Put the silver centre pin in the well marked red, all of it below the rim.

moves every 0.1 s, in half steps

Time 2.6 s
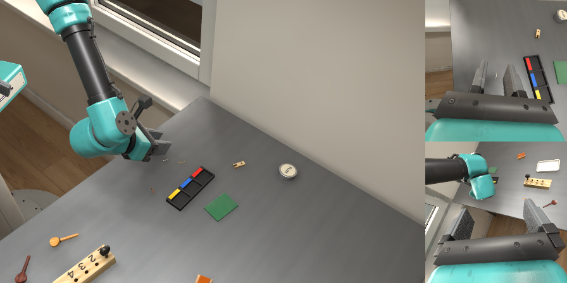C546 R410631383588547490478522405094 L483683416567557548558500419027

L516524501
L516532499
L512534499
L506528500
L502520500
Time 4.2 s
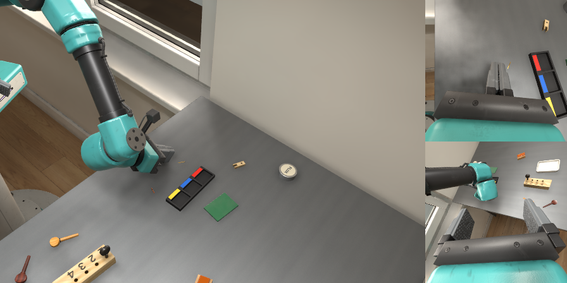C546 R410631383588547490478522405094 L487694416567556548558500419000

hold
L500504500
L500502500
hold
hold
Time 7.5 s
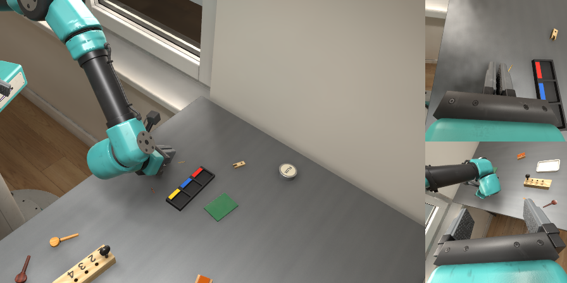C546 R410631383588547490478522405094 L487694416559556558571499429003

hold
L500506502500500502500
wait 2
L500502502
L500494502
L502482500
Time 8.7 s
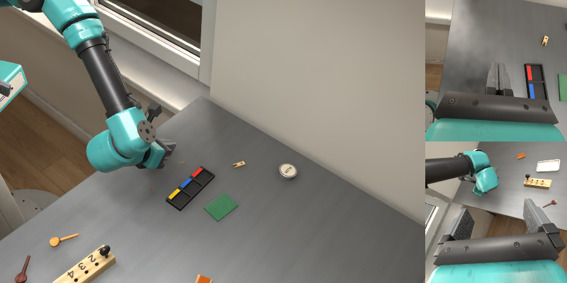C546 R410631383588547490478522405094 L488687416558557558571500429000

hold
hold
L506498496500506500500
L512496493500516500500
L521494487500524498500
L527494484500530498500
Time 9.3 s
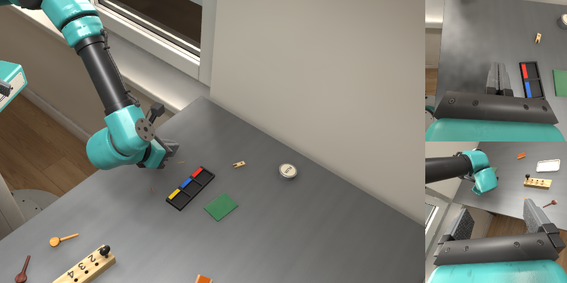C546 R410631383588547490478522405094 L491686414564556552563500422000

L529496482500534498500
L529496482500534498500
L527496480500534498500
L527498480500534498500
L529498482500534498500
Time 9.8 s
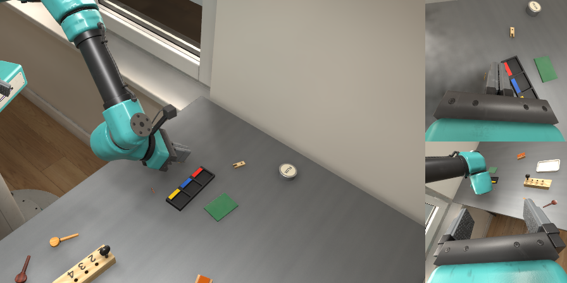C546 R410631383588547490478522405094 L499685409579555529535499406000

L529500482500534500500
L529502482500536500500
L527502482500534498500
L527504480500534498500
L525506481500534498500
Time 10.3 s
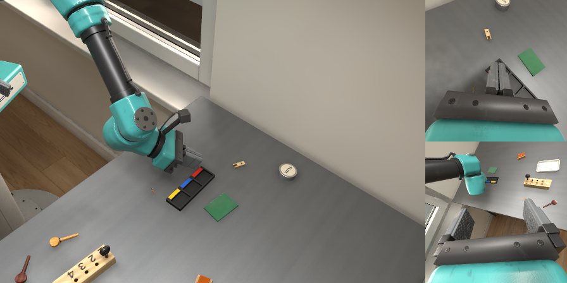C546 R410631383588547490478522405094 L506686404584554502503500400000

L523510485500530498500
L517512487500524498500
L513518491500514500500
L510520495500506500500
L506520496
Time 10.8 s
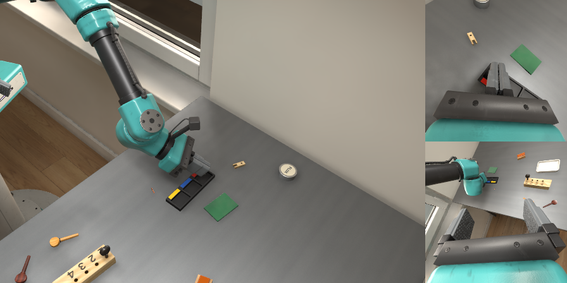C546 R410631383588547490478522405094 L511689401584553487485500401000

L502516498
L500510500
L500508500
hold
hold
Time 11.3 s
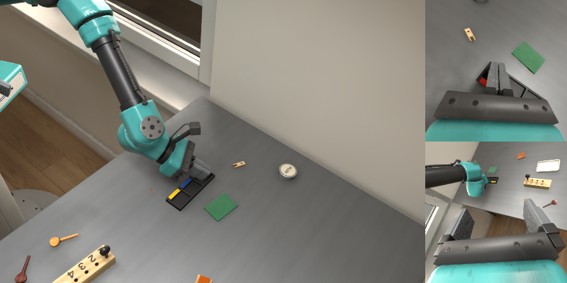C546 R410631383588547490478522405094 L511692400584553487485500401000

hold
L500500500500500500507
hold
hold
hold
L500496500
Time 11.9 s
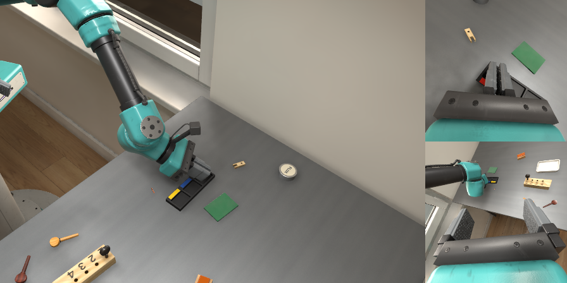C546 R410631383588547490478522405094 L511692400584553487485500401004

L500490500
L500480500
L498470502
L492458502
L486446501
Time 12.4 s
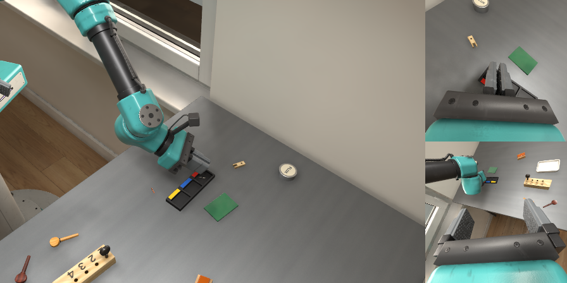C546 R410631383588547490478522405094 L510684401584553487485500401004

L474436504500500500540
L462432506500500500540
L460440506500500500540
L466456506500500500540
L478478503500500500540
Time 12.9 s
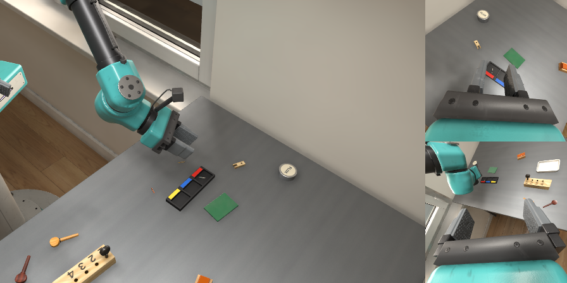C546 R410631383588547491478522405094 L501669402584553487484500401039

L490492501500500500540
L498500502500500500540
L502500500500500500540
L502500500500500500532
L500500500
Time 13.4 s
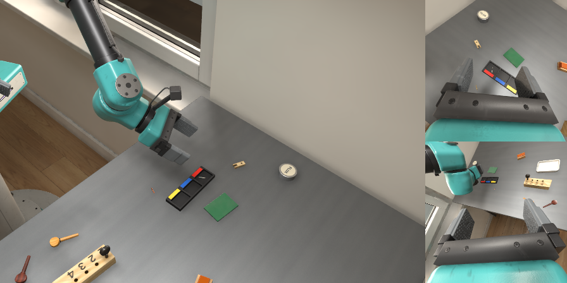C546 R410631383588547490478522405094 L500669402584553487484500401084

hold
hold
hold
hold
hold
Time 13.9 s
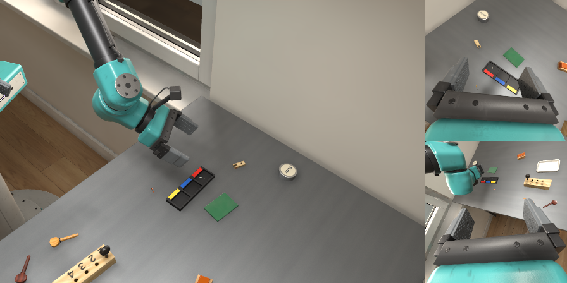C546 R410631383588547490478522405094 L500669402584553487484500401094

hold
hold
hold
hold
hold
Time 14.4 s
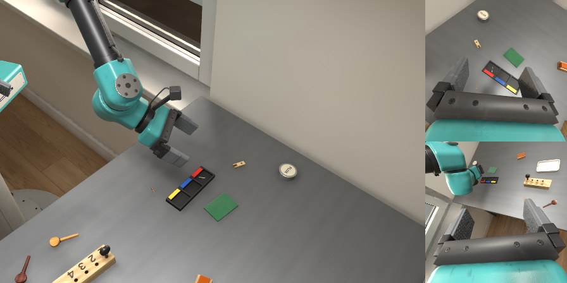C546 R410631383588547490478522405094 L500669402584553487484500401094

done
